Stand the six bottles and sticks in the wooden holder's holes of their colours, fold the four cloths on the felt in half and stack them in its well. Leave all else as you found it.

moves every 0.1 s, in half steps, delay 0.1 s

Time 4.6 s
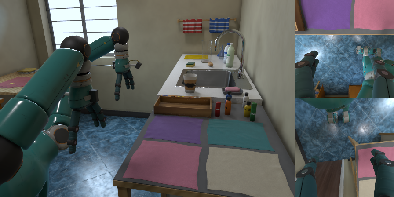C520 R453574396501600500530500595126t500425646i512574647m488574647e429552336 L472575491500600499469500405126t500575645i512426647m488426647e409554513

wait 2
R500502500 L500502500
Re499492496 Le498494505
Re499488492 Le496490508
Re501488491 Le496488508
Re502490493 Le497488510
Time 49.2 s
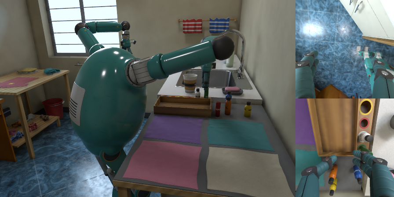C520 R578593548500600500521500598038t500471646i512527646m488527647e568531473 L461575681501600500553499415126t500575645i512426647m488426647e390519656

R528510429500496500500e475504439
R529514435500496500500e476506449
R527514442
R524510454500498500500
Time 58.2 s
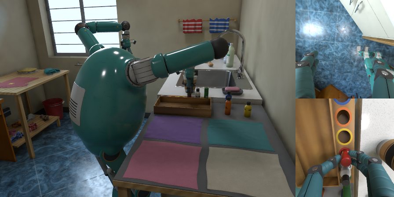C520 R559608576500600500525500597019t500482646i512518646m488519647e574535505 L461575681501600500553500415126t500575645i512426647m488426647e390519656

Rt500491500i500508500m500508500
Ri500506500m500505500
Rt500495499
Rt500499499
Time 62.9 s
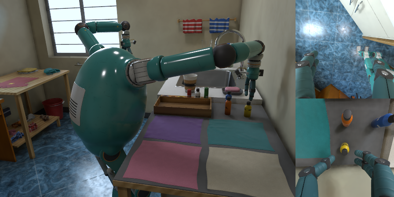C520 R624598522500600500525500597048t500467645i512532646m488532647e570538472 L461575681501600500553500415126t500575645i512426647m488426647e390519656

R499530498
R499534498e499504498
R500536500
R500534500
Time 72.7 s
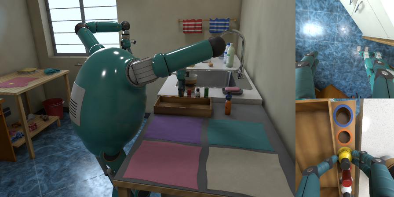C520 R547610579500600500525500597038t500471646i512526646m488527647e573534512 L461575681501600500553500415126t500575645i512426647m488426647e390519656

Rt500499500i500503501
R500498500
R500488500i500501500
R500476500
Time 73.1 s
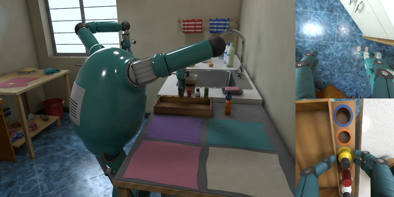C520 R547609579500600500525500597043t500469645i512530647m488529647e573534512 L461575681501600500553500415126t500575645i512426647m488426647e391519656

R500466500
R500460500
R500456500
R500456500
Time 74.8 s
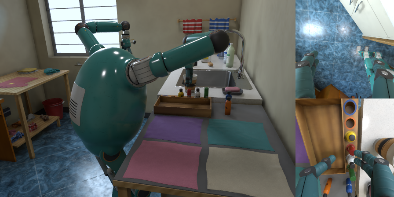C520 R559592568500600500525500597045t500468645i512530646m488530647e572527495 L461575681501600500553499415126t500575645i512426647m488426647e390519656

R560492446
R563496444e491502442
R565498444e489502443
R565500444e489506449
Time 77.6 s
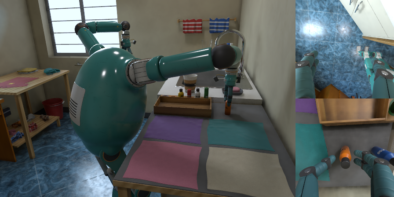C520 R602608531500600500525500597045t500468645i512530646m488530647e568537467 L461575681501600500553500415126t500575645i512426647m488426647e390519656

hold
hold
Rt500505500i500495500m500494500
hold
Rt500505500
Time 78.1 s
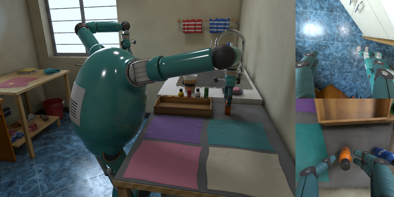C520 R602608531500600500525500597038t500472645i512527646m488527647e568538467 L461575681501600500553500415126t500575645i512426647m488426647e390519656

Rt500505500i500496500m500494500
Rt500505500i500496500m500494500
Rt500505500i500496500m500494500
Rt500505500i500496500m500494500
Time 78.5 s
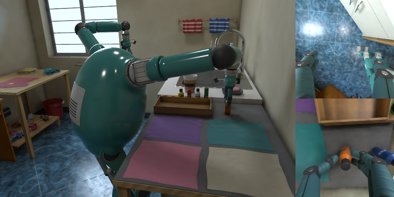C520 R602608531500600500525500597027t500477645i512523646m488520647e568538467 L461575681501600500553500415126t500575645i512426647m488426647e390519656

Rt500505500i500496500m500494500
Rt500499500i500496501m500500499
Ri500496500m500500499
Rt500499499i500495500
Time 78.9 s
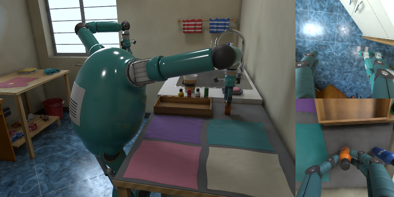C520 R602608531500600500525500597025t500477646i512519647m488520647e568538466 L461575681501600500553500415126t500575645i512426647m488426647e390519656

Ri500494500
Rt500505499i500498499m500497499
Rt500509498i500497499m500495499
Rt500507498i500498498m500496499
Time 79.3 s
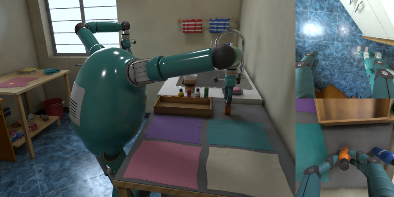C520 R602608531500600500525500597023t500478645i512517647m488519646e568538466 L461575681501600500553500415126t500575645i512426647m488426647e390519656

Rt500506498i500496498m500496499
Rt500507498i500494498m500494498
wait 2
R500488500
R500474500
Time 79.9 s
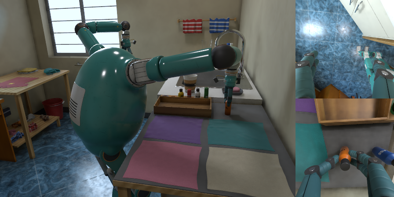C520 R602608531500600500525500597022t500479645i512517647m488518646e568537466 L461575681501600500553500415126t500575645i512426647m488426647e391519656

R500466500
R500462500
R501462502t500508497i500494498m500493498
R498464501t500510497i500493498
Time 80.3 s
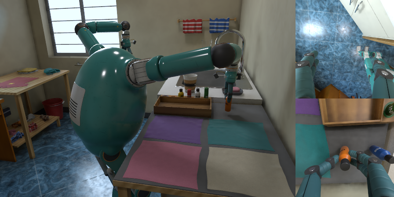C520 R602601531500600500525500597022t500479645i512517647m488518646e567535466 L461575681501600500553500415126t500575645i512426647m488426647e390519656

R491466505i500492497m500492497
R482468510e496482501
R464472519
R448474526t500510497
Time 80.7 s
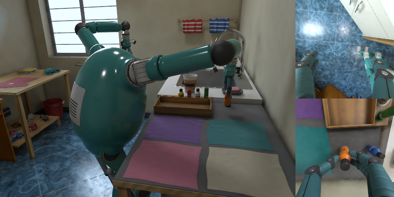C520 R599593533500600500525500597021t500479645i512517646m488518646e566532466 L461575681501600500553500415126t500575645i512426647m488426647e390519656

R443482530
R443488532
R441492533
R441496531
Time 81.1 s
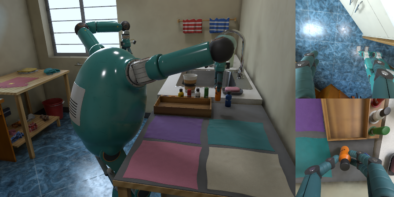C520 R586590539500600500525500597021t500479645i512517646m488518646e566530468 L461575681501600500553500415126t500575645i512426647m488426647e390519656

R441496531
R440496533
R438498534t500509497i500494498m500493498e507486525
R438498534t500507498i500495499m500495499e505482534
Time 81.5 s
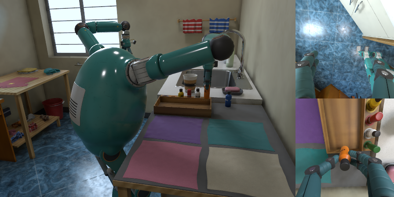C520 R573589547500600500525500597021t500479645i512517646m488518646e568528474 L461575681501600500553500415126t500575645i512426647m488426647e390519656

R438498534t500508497i500494498m500494498
R438498536t500509497i500493498m500493498
R441498537t500507498i500495498m500494498
R441500537
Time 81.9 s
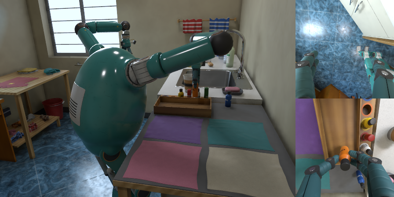C520 R559589555501600500525500597022t500479645i512517647m488518646e569526483 L461575681501600500553500415126t500575645i512426647m488426647e390519656

R441500537
R442500539t500508497i500494498m500493498
R442502541t500507498i500495498m500494498e501488563
R445504542e499486559
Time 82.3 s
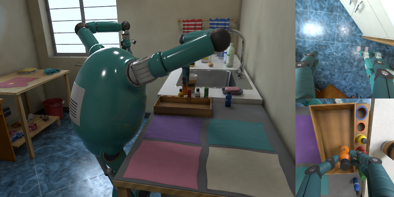C520 R547589563501600500525500597022t500479645i512517646m488518646e571524495 L461575681501600500553500415126t500575645i512426647m488426647e390519656

R452502540e494486561
R461502539e496496556
R474504541e495498553
R485508541
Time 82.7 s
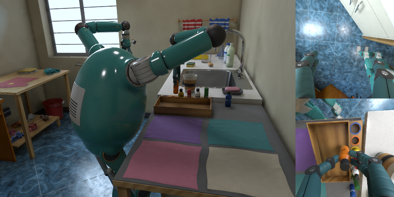C520 R537590572500600500525500597022t500479645i512517646m488518646e570522508 L461575681501600500553500415126t500575645i512426647m488426647e390519656

R494510544
R499514545
R502518529
R502522512
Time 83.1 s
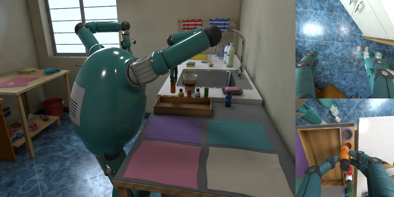C520 R535592582500600500525500597022t500479645i512517646m488518646e569524517 L461575681501600500553500415126t500575645i512426647m488426647e390519656

R501526502
R500526500
R500516500
hold
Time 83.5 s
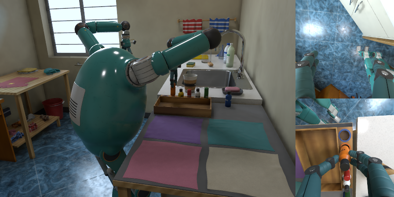C520 R536598582500600500525500597022t500479645i512517646m488518646e570526518 L461575681501600500553500415126t500575645i512426647m488426647e390519656

hold
R500500500
R499504503
R499508503
R501510502
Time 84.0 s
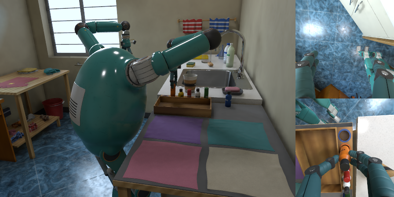C520 R535599583500600500525500597022t500479645i512517646m488518646e570527518 L461575681501600500553500415126t500575645i512426647m488426647e390519656

R500512500
R500514500
R499516498
R499518498
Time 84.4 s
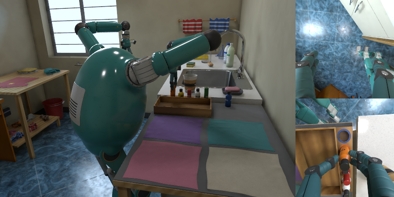C520 R535601583500600500525500597022t500479645i512517646m488518646e570529519 L461575681501600500553500415126t500575645i512426647m488426647e390519656

R500518500
R500516500
R500514500
R500510500
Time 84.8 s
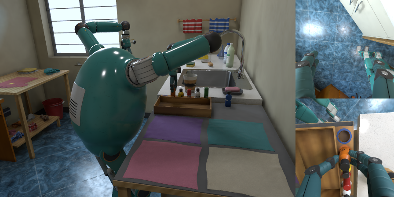C520 R535605583500600500525500597022t500479645i512517646m488518646e571531519 L461575681501600500553500415126t500575645i512426647m488426647e390519656

R500506500
hold
hold
hold
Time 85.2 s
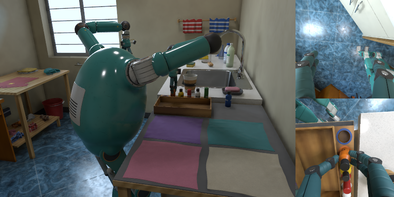C520 R535606583500600500525500597022t500479645i512517646m488518646e571531520 L461575681501600500553500415126t500575645i512426647m488426647e390519656

Rt500504499i500498500m500497499
Rt500499500i500499500m500499500
Rt500498500i500502500m500502500
Rt500497500i500503500m500503500
Rt500497500i500504500m500504500
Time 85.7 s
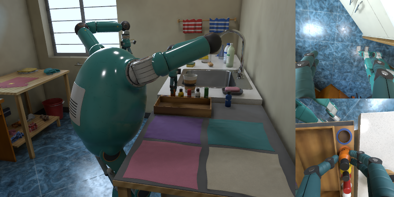C520 R535606583500600500525500597026t500476646i512519646m488520646e571531520 L461575681501600500553500415126t500575645i512426647m488426647e390519656

Rt500494500i500508500m500508500
Ri500508500
Rt500497500
hold
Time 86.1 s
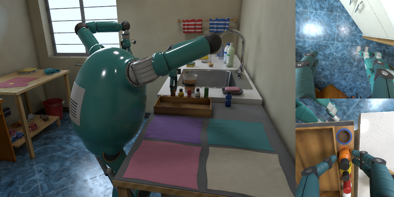C520 R535606583500600500525500597039t500471646i512527647m488527646e571531520 L461575681501600500553500415126t500575645i512426647m488426647e390519656

hold
R500492500
R500480500
R500468500e492476496
R500458500
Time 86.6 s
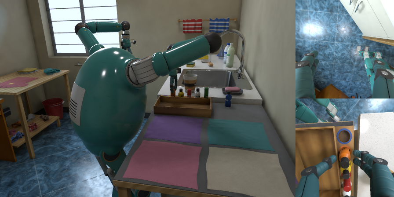C520 R536603583500600500525500597040t500471646i512528647m488528646e570528519 L461575681501600500553500415126t500575645i512426647m488426647e391519656

R501456502
R501462502
R500476500
R500490500
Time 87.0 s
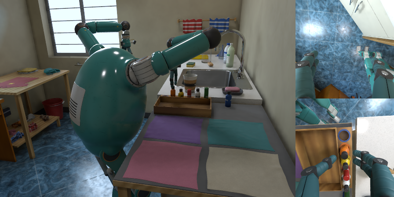C520 R536595583500600501525499597040t500471646i512528647m488528646e569525517 L461575681501600500553500415126t500575645i512426647m488426647e391519656

hold
hold
R512496492t500496500i500504500m500504500
R526492485
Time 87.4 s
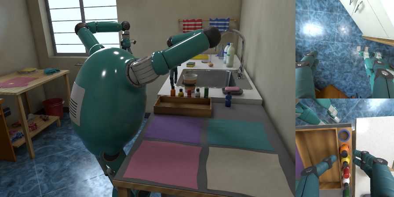C520 R536594583500600500525500597040t500471646i512528647m488528646e569524516 L461575681501600500553500415126t500575645i512426647m488426647e391519656

R537490479
R544490474
R552490474
R560490473
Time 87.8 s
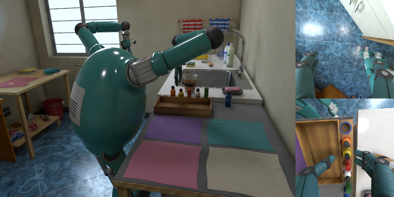C520 R544592578500600500525500597047t500467646i512532647m488532646e571525507 L461575681501600500553499415126t500575645i512426647m488426647e391519656

R567494473e502502457
R574498475
R578498475
R581502476
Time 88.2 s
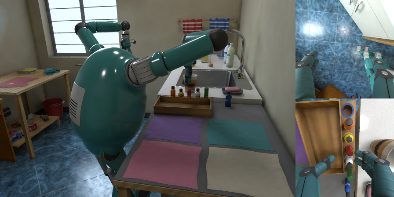C520 R560591572500600500525500597047t500467646i512532647m488532646e572527497 L461575681501600500553500415126t500575645i512426647m488426647e390519656

R583500476
R585500475
R585500475
R583500478e499502485
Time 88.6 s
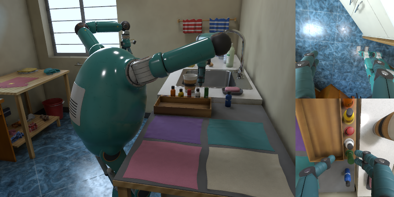C520 R578591566500600500525500597047t500467646i512532647m488532646e573530492 L461575681501600500553500415126t500575645i512426647m488426647e390519656

R580500479e501506489
R578502480e503510497
R573508484
R568510487
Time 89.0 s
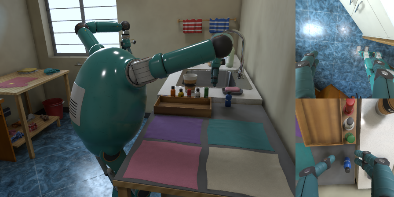C520 R596591561499600500525500597047t500467646i512532647m488532646e573532491 L461575681501600500553500415126t500575645i512426647m488426647e391519656

R560510490
R554512490
R544510493
R535508497
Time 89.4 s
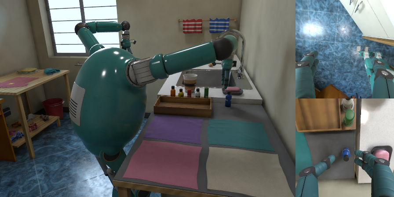C520 R608593559499600500525500597047t500467646i512532647m488532646e574535493 L461575681501600500553500415126t500575645i512426647m488426647e390519656

R518504498
hold
R500498500
hold
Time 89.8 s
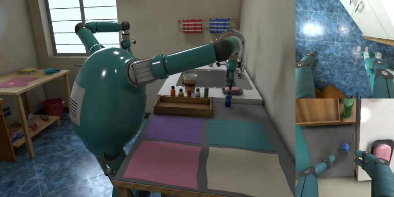C520 R612594558500600500525500597047t500467646i512532647m488532646e575536494 L461575681501600500553500415126t500575645i512426647m488426647e390519656

R500502500
R500508500
R499518498
R499526498
R499532498
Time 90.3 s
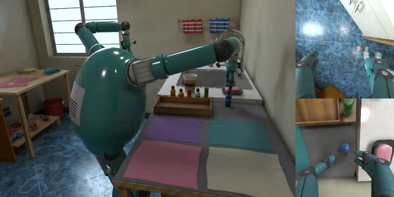C520 R612597558500600500525500597047t500467646i512532647m488532646e575537494 L461575681501600500553500415126t500575645i512426647m488426647e390519656

R500536500
R500536500e502510499
R500536500e500506500
R498532501
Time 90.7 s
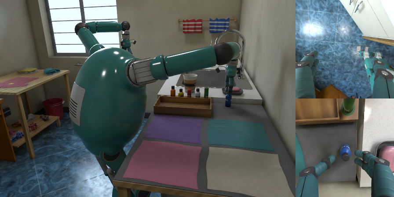C520 R612605558500600500525500597047t500467646i512532647m488532646e575540494 L461575681501600500553500415126t500575645i512426647m488426647e390519656

R500528500
R500524500
R500512500
hold
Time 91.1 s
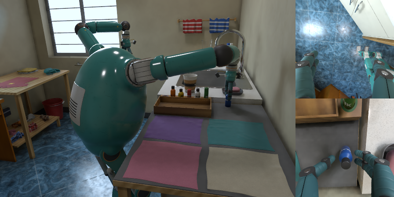C520 R612610558500600500525500597047t500467646i512532647m488532646e576542494 L461575681501600500553500415126t500575645i512426647m488426647e390519656

hold
Rt500505500i500496500m500496500
Ri500495500m500495500
Rt500506500i500495500
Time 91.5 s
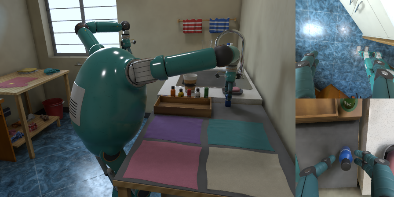C520 R612610558500600500525500597042t500470646i512529647m488529646e576542494 L461575681501600500553500415126t500575645i512426647m488426647e390519656

Rt500506500i500495500m500495500
Rt500506500i500495500m500495500
Rt500506500i500495500m500495500
Rt500506500i500495500m500495500
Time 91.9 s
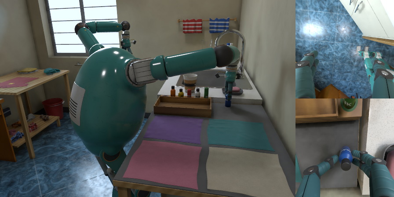C520 R612610558500600500525500597029t500477646i512524647m488524646e576542494 L461575681501600500553500415126t500575645i512426647m488426647e390519656

Rt500506500i500495500m500495500
Rt500502499i500499500m500499500
Rt500505498i500496499m500497499
Rt500509496i500493498m500494498
Rt500512496i500491497m500492497
